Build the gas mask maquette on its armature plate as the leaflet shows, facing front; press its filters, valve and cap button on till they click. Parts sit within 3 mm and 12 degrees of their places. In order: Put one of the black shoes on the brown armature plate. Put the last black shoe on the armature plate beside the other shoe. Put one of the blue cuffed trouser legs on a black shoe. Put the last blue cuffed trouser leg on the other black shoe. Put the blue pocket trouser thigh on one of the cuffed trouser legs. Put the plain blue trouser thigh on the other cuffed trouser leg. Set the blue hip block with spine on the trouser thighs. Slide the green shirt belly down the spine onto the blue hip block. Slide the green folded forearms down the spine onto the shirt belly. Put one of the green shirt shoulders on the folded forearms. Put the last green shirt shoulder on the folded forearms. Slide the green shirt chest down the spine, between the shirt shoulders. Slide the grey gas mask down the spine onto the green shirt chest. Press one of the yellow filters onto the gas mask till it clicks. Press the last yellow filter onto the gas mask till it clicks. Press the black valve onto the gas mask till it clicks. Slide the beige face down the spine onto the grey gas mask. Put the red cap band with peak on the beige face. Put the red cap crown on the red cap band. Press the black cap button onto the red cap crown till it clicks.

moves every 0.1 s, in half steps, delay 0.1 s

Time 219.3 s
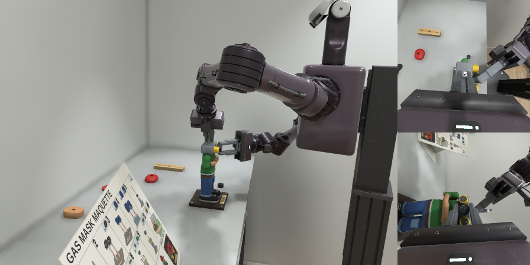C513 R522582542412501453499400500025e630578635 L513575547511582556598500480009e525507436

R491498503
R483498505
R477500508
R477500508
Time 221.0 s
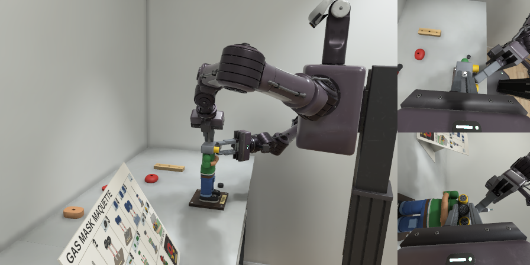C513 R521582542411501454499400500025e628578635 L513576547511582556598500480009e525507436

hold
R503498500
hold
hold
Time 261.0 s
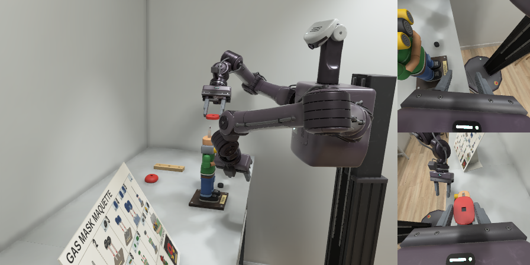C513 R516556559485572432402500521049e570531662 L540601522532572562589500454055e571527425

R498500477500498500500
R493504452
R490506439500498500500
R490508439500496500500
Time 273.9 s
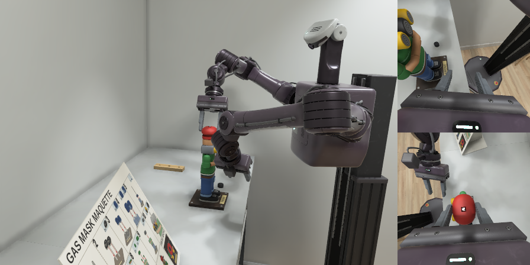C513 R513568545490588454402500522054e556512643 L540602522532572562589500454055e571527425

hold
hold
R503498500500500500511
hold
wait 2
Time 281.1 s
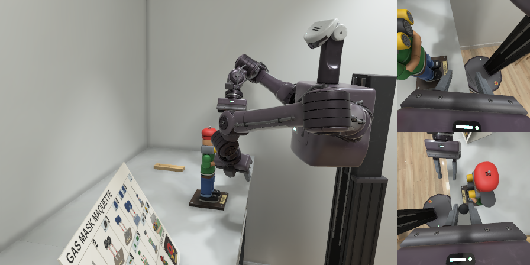C513 R530569558488589455404500526024e570516657 L540601522532572562589500454055e571527425

R449444490499494501500
R457456488
R462468486500496500500
R475488485
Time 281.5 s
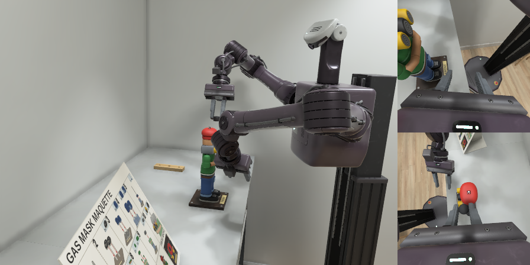C513 R519556555490588454402500522024e565510650 L540602522532572562589500454055e571527425

R488504484
R496506490
hold
hold
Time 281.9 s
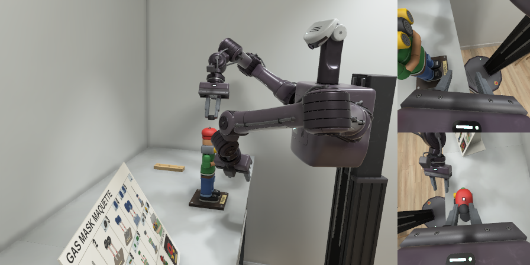C513 R514556551491588454402500521024e562508646 L540602522532572562589500454055e571527425

hold
R503500500
hold
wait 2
R499506484
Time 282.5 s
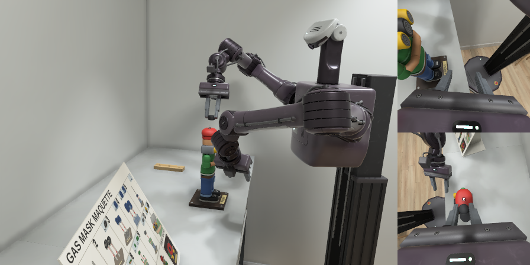C513 R514556551490588454402500521024e562508646 L540601522532572562589500454055e571527425

R496512469
R494518467
R497522476
R500520489
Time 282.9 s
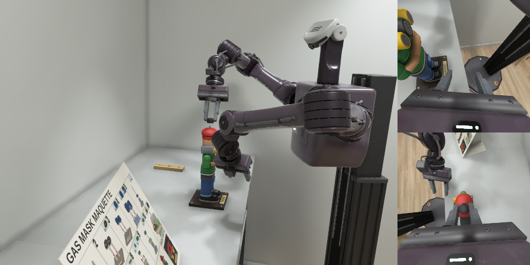C513 R513558546491588454402500521024e559508643 L540602522532572562589500454055e571527425

R504516499
R503510503
hold
R503500500500498500500
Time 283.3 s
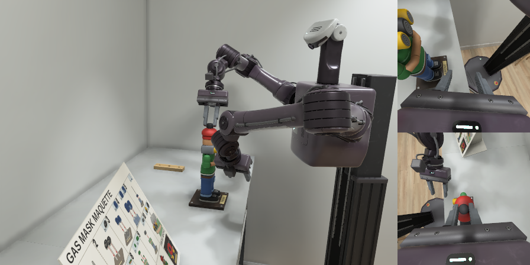C513 R513562545490588454402500521024e557509642 L540601522532572562589500454055e571527425

hold
hold
R503504503
R501506501e501498501
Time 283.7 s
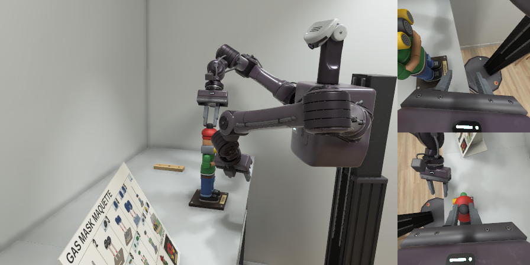C513 R513562545491588454402500520024e557509642 L540601522532572562589500454055e571527425

R501510501
R501512501
R501514501
hold
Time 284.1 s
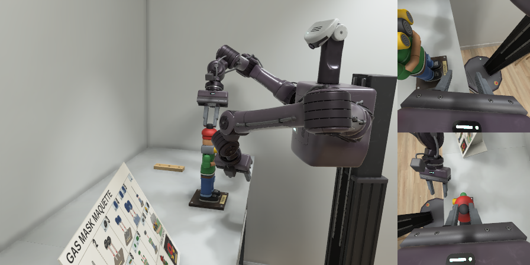C513 R513562545491588453402500520024e558509643 L540601522532572562589500454055e571527425

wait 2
R503508503
R504504502
R503502500 L501498501
R501500501
hold
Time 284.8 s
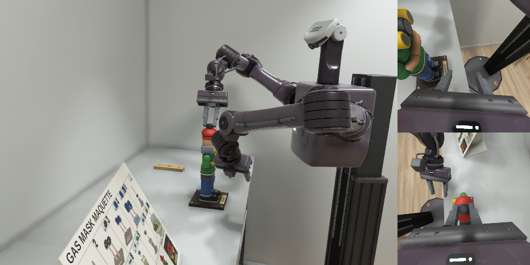C513 R513562545491588454402500520024e558509642 L540602522532572562589500454055e571527425

R504498502
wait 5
R503498503
hold
hold
hold
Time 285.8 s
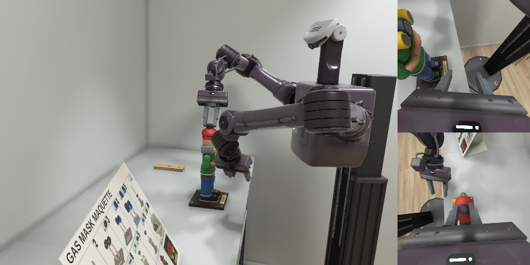C513 R513562545491588454402500520024e558509643 L540601522532572562589500454055e571527425

R501498501500500500510
hold
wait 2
R504498502
hold
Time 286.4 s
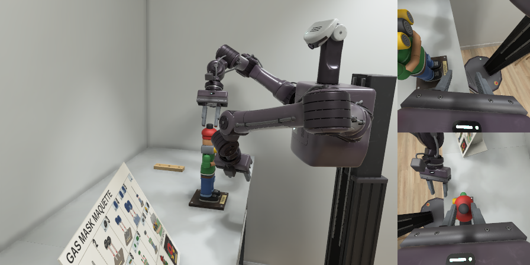C513 R513562545491588454402500520034e558509642 L540601522532572562589500454055e571527425

hold
hold
R505478512 L523500501500500500525
R513458523500502500500 L545502502
R536452532503504500500 L558502501
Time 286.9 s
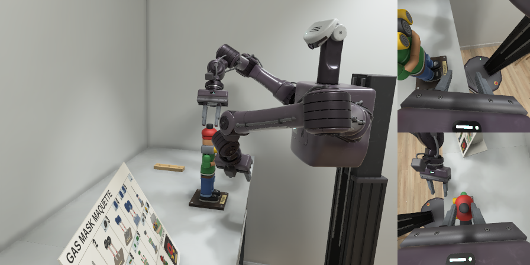C513 R513561546491588454402500520034e559509643 L541602522532572562589500454055e572527424

R555456536504506499540 L562502500
R562464535504508499540 L557502499
R561472531504508499540 L547502500
R554480526504508499540e530492518 L537502501
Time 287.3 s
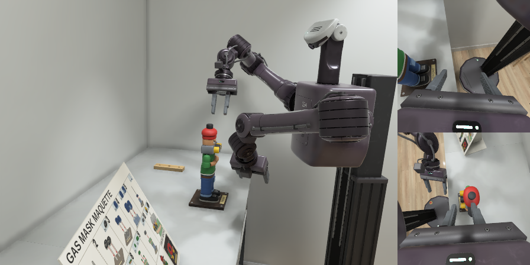C513 R523551553489589456403500525035e566507649 L554602522531572562589500455080e578530420

R546484520504506499531e533486515 L528502501
R538488517504504499500e531486510 L517502501
R528490512501504499500e521492508
R517494506 L503498500
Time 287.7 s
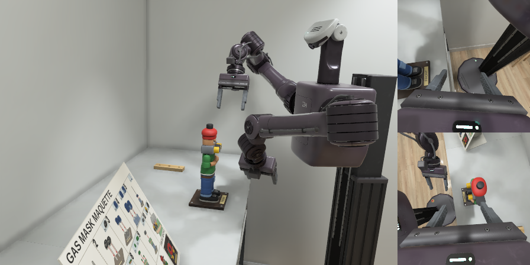C513 R533547558487590459404500529080e573505653 L560603522532572562589500454080e581531418

hold
hold
hold
hold
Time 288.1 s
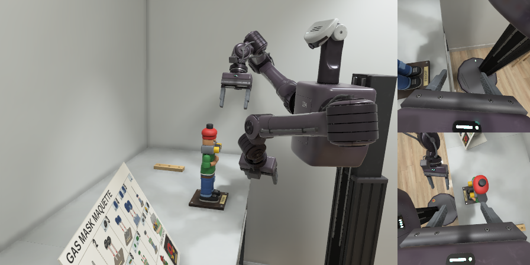C513 R535547559487590459405500530080e575504653 L560603522532572562589500454080e581531418

hold
hold
hold
hold
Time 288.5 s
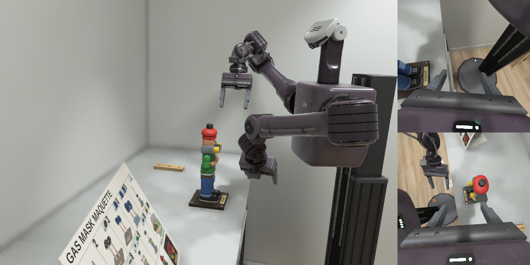C513 R535547559487590459405500530080e575504653 L560603522532572562589500454080e581531418

hold
hold
hold
hold
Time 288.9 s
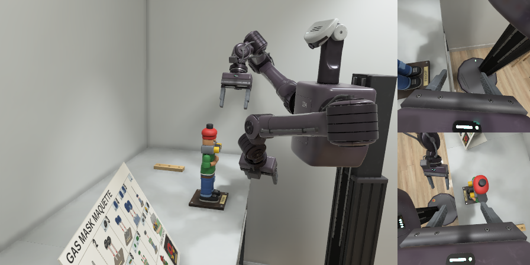C513 R535547559487590459405500530080e575504653 L560603522532572562589500454080e581531418

done
